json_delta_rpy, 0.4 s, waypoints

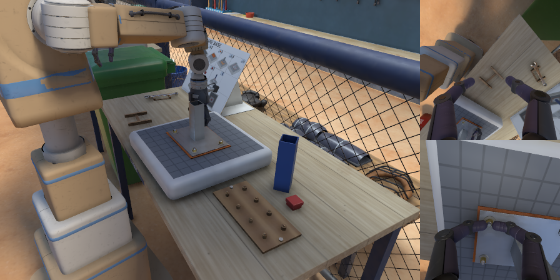R 450 -119 78, 0 0 -100, -4 -100 0, 7, tips 0 -13 130, 0 11 131. L 293 311 251, 0 -1 -100, 84 55 0, 57, tips 0 37 146, 0 -36 146. Base. Camera -156 -947 599, 54 68 -50, 78 -62 -1

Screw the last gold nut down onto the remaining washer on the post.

{"right": {"position": {"x": -0.1, "y": -0.3, "z": 0.4}, "rotation": {"roll": -0.2, "pitch": 0.0, "yaw": -20.4}, "grip": 0.00, "thumb": {"thumb_x": 0.0, "thumb_y": 6.2, "thumb_z": -3.9}, "index": {"index_x": 0.0, "index_y": -7.3, "index_z": -4.5}}, "left": {"position": {"x": 0.0, "y": 0.5, "z": -0.2}, "thumb": {"thumb_x": 0.0, "thumb_y": 0.2, "thumb_z": 0.0}, "index": {"index_x": 0.0, "index_y": -0.3, "index_z": 0.0}}, "base": {"forward": 0.0, "left": 0.1, "turn_left": 0.0}}
